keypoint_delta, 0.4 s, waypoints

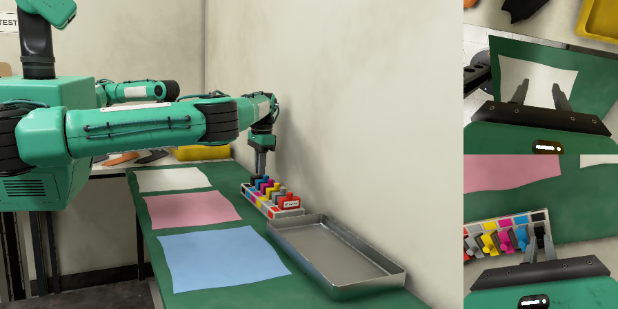R 96 349 1161, 0 100 0, -33 1 94, 15. L -229 333 1389, 0 100 0, 94 0 33, 50. Base. Camera 428, 1 25 97, 100 -2 0

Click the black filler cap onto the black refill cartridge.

R500498500497500507502500493 L500500500 B500500500
